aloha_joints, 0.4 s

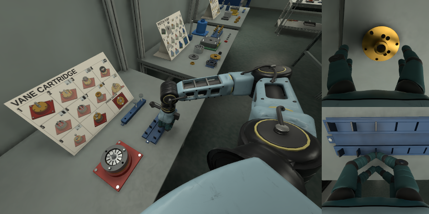R joints 71 73 -90 126 -106 79 -60, 369 -263 39, 0 0 -100, 41 -91 0, 0, tips 18 -5 131, 19 9 131, -19 6 130, -19 -5 130. L joints 89 108 -106 107 -95 73 -46, 305 534 48, 0 0 -100, 70 -72 0, 112, tips 18 66 131, 19 -66 132, -19 -66 132, -19 66 131. Torso joints 674. Base. Camera 115 -44 571, 53 -38 -76, -58 -81 0
[1.548, 1.885, -1.844, 1.872, -1.653, 1.281, -0.801, 1.00, 0.018, 0.066, 0.131, 0.019, -0.066, 0.132, -0.019, -0.066, 0.132, -0.019, 0.066, 0.131, 1.237, 1.269, -1.570, 2.196, -1.841, 1.372, -1.042, 0.00, 0.018, -0.005, 0.131, 0.019, 0.009, 0.131, -0.019, 0.006, 0.130, -0.019, -0.005, 0.130, 0.674, 0.000, 0.000, 0.000]

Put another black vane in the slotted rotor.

[1.549, 1.883, -1.844, 1.870, -1.652, 1.282, -0.802, 1.00, 0.019, 0.066, 0.131, 0.019, -0.067, 0.132, -0.019, -0.066, 0.132, -0.019, 0.066, 0.131, 1.370, 1.148, -1.527, 2.261, -1.726, 1.514, -0.639, 0.00, 0.018, 0.003, 0.127, 0.019, -0.005, 0.125, -0.019, -0.005, 0.125, -0.019, 0.006, 0.124, 0.674, 0.000, 0.000, 0.000]
